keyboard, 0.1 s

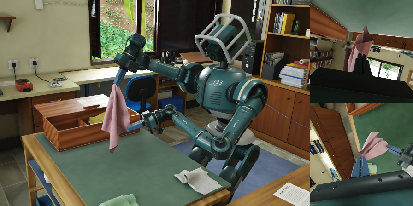R -158 365 1350, -42 86 -30, 70 51 49, 2. L -99 584 1340, -92 33 -22, 23 -2 -97, 2. Base. Camera 764, 1 32 95, 100 -3 0

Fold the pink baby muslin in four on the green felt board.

R> d4 w6 l1 x1 L> d9 r6 s2 e3 l3 x2
